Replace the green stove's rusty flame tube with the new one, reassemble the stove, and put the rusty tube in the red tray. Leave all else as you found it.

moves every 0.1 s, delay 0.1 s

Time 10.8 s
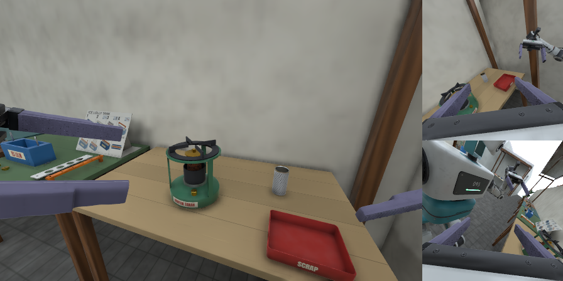C519 R552548282405532503489460591128e619581229 L471524308583530548544520412128e381570289 E522519

hold
R500498500 L500498500
R500494500e500494500 L500494500e500494500
R500488500e500487500 L500488500e501488500
R500482500e500482500 L500482500e501482500
R500477500e500478501 L500477500e499477500
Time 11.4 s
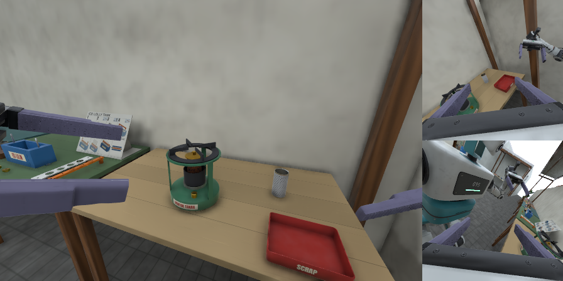C519 R552548282405532503489460591128e619582229 L471524308583530548544520412128e381570289 E522519

R500473500e501475503 L500473500e497471499
R500477500e500478501 L500477500e498476499
R500479500e500480500 L500479500e500479500
R500481500e500481499 L500481500e501482500
R500481500e500480499 L500481500e500481500
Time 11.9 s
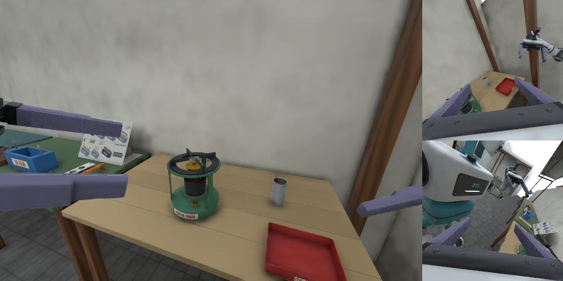C519 R552547282405532503489460591128e619581229 L471522308583530548544520412128e380569289 E522519

R500480500e500480500 L500480500e500480500
R500479500e500480500 L500479500e500479500
R500479500e500480500 L500479500e500480500
R500480500e500480500 L500480500e501481500
R500480500e500480500 L500480500e501480500
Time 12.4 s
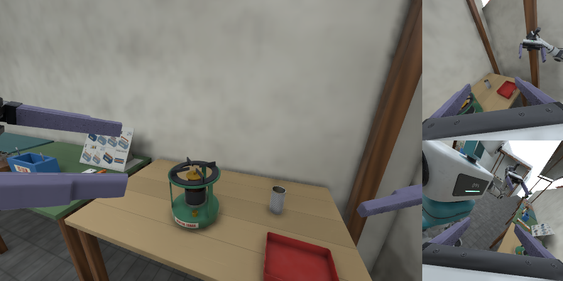C519 R552547282405532503489460591128e619581229 L471522308583530548544520412128e380569288 E522519

R500480500e500480499 L500480500e500480500
R500480500e500480499 L500480500e500480500
R500480500e500480500 L500480500e500480500
R500482500e500482499 L500482500e501483501
R500487500e499485497 L500487500e504489502
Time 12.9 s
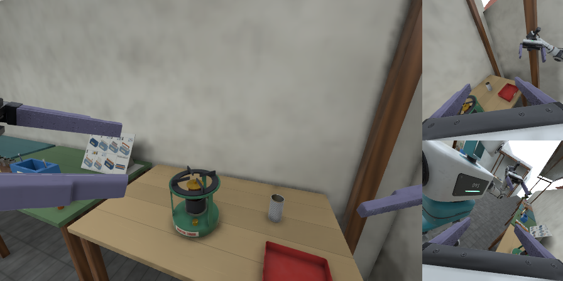C519 R552547282405532503489460591128e619581229 L471523308583530548544520412128e380569288 E522519

R500494500e499491497 L500493500e504495502
hold
L500500500
R500499500
hold
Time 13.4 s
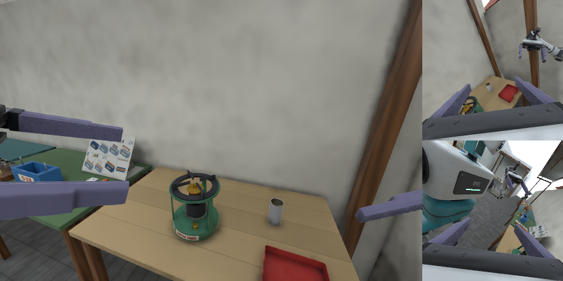C519 R552549282405532503489460591128e619582228 L471525308583530548544520412128e381570289 E522519

hold
E490509
E465532
E432562
E404586
E393596
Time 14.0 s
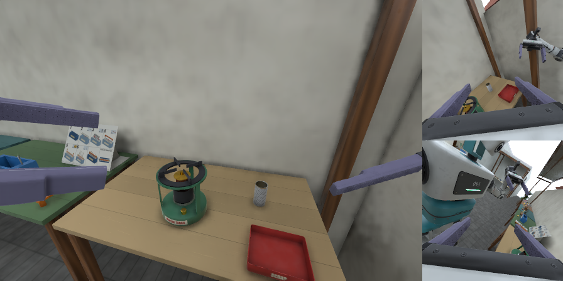C525 R545546288406532491478460589128e618579243 L461522304576530558554520418128e375568274 E515525

E402588
E430563
hold
hold
hold
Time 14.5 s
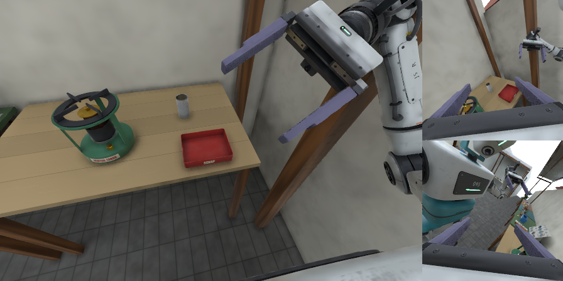C549 R515539305419532450441460570128e600572298 L433515282542530586585520451128e368560217 E488549

hold
hold
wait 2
B500500502
B500500508
B500500515
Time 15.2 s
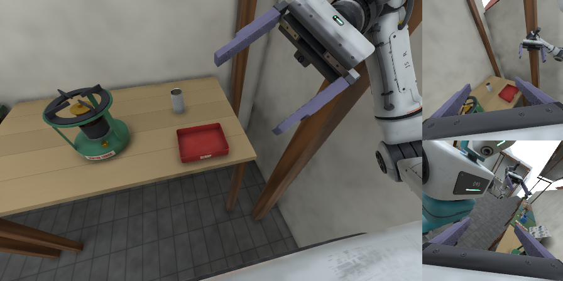C550 R513538306420532449440460569128e599571299 L432514281541530586586520453128e369560215 E487550

B500500523
R499500500 B500500531
B500500538
B500500545
B500500551
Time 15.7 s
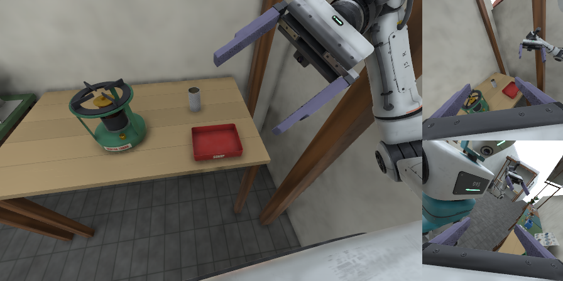C550 R513538306420532449440460569128e600571298 L432514281541530586586520453128e369560217 E487550

L499500499 B500500557
B500500562
B500500567
B500500571
B500500575
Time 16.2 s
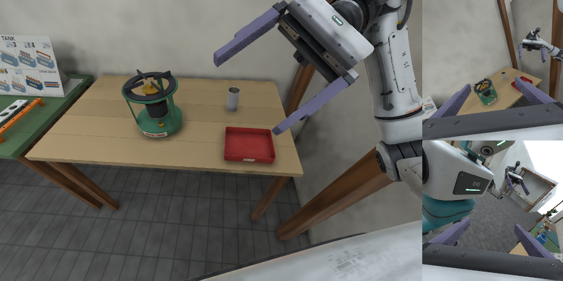C550 R513538306420532448439460569128e601571297 L432514281541530586586520453128e369560219 E487550

R499500500 B500500578
B500500580
B500500581
B500500582
B500500583
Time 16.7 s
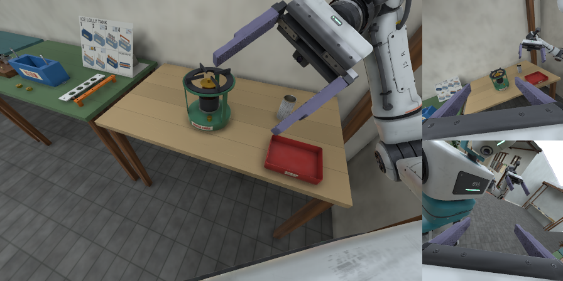C550 R513538306420532448439460569128e601571297 L432514281541530586586520453128e369560219 E487550

R500500500500500500500 B500500582
B500500580
B500500578
B500500575
B500500571
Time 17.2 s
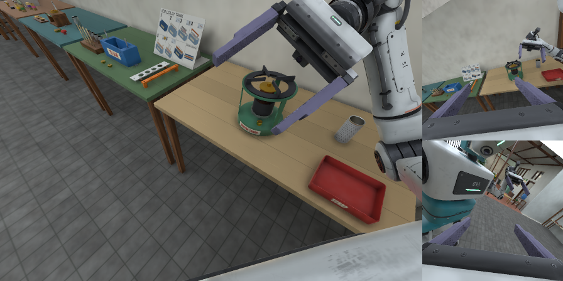C550 R513539306421532448439460569128e601571297 L432514281541530586586520453128e369560219 E487550

B500500567
B500500563
B500500557
B500500551
R501500500 B500500545
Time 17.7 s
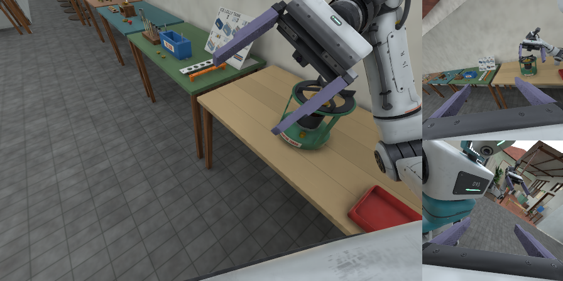C550 R513539306421532448439460569128e600571298 L432514281541530586586519453128e369560218 E487550

B500500539
B500500531
L501500501 B500500523
R501500500 B500500516
B500500509
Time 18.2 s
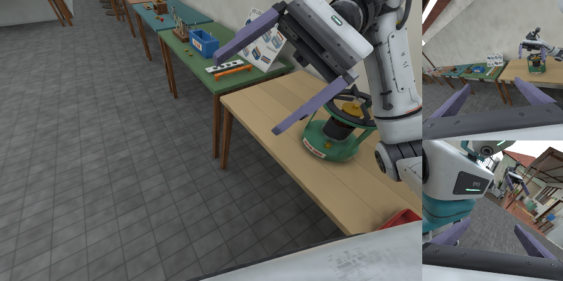C550 R513539306421532448439460569128e599571299 L432514281541530586586520453128e369560216 E487550

B503500503
B513500499
R500500501 B527500499
B540500500
B550500500
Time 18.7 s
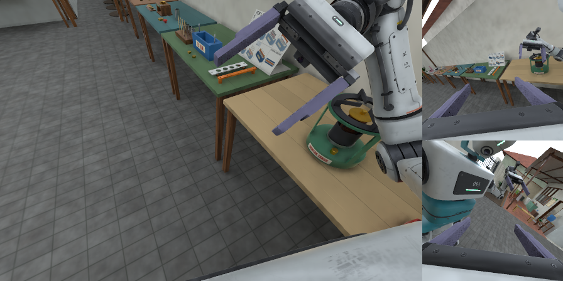C550 R513538306420532449440460569128e599571298 L432514281541529586586520453128e369560213 E487550

B557500500
B560500500
B560500499
B556500499
B549500500
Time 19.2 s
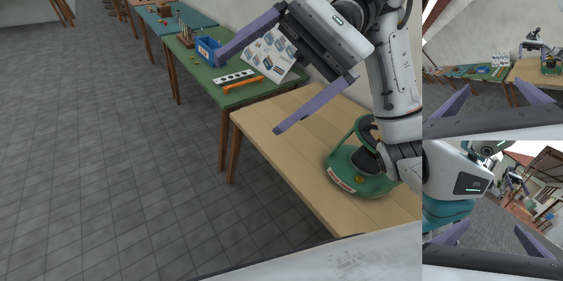C550 R513538306421532448439460569128e600571296 L432514281541530586586519453128e369560211 E487550

B539500500
B527500500
B514500500
B504500498
B501500492
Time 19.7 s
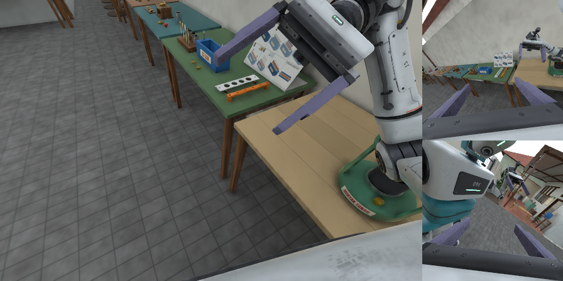C550 R513538306421532448439461569128e599571299 L432514281541530586586519452128e369560214 E487550

B503500485
B506500478
L501500502 B508500470
R501500500 B510500463
B512499456
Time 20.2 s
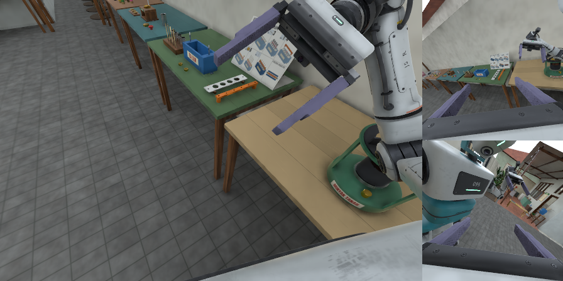C550 R513538306420532448439460569128e598571301 L432514281541530586586519453128e369560212 E487550

B513499450
B514499445
L500500500 B516499439
B517499434
B518499430
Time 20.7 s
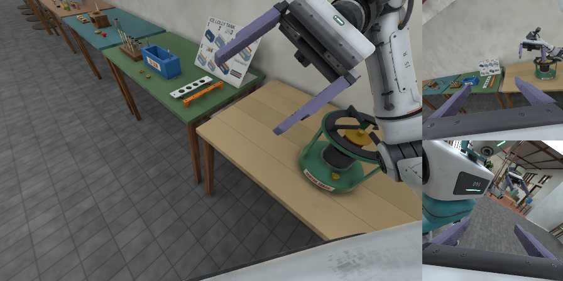C550 R514538306420532449439460569128e597571301 L432514281541530586586520453128e369560210 E487550

R501500500 B519499426
R501500499500501500500 L501500500 B520499423
B521499421
R500500500500500500500 B521498419
B521498418
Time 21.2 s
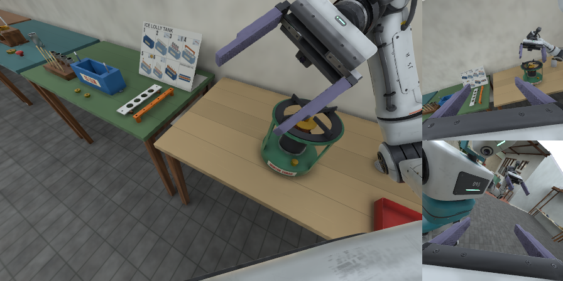C550 R514538305420532449440460570128e598572301 L432514281541530586586519452128e369560209 E487550

B521498417
B521498418
B521499419
B520499420
B520499422
